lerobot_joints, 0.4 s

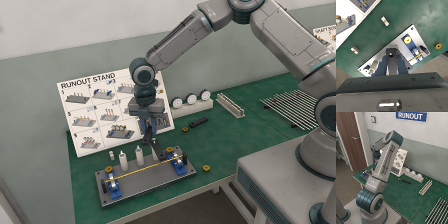R joints -12 53 54 97 -50 58 -63, 428 397 145, 0 0 -100, -55 -84 0, 23. Torso joints 558. Base. Camera -246 560 668, 79 -28 -55, -37 -93 -6
{"j1.pos": -11.7, "j2.pos": 53.3, "j3.pos": 53.8, "j4.pos": 96.6, "j5.pos": -50.5, "j6.pos": 57.6, "j7.pos": -62.8, "grip.pos": 21, "t1.pos": 557.6, "forward.pos": 0.0, "left.pos": 0.0, "turn_left.pos": 0.0}

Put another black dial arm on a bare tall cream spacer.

{"j1.pos": -22.1, "j2.pos": 61.6, "j3.pos": 57.8, "j4.pos": 83.7, "j5.pos": -55.2, "j6.pos": 65.3, "j7.pos": -85.7, "grip.pos": 0, "t1.pos": 557.7, "forward.pos": 0.0, "left.pos": 0.0, "turn_left.pos": 0.0}
